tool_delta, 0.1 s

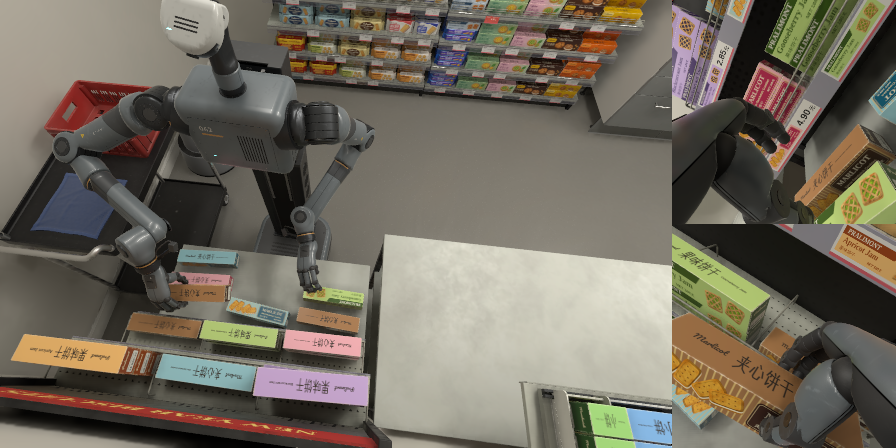R -466 1001 259, 25 96 12, 2 12 -99, 47, tips 17 14 124, 26 78 124, 6 77 124, -15 76 121. L -68 1095 329, 36 81 -47, 16 44 88, 70, tips 17 -3 124, 27 -89 125, 6 -90 125, -16 -90 121. Base. Camera 1254, 1 89 45, 100 -1 0

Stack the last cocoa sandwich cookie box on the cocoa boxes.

R455528469481497503485t501516498i499492499m500494499r500498500 L489473555488527501501t500500500i500500500m500500500r500500500 B500500500
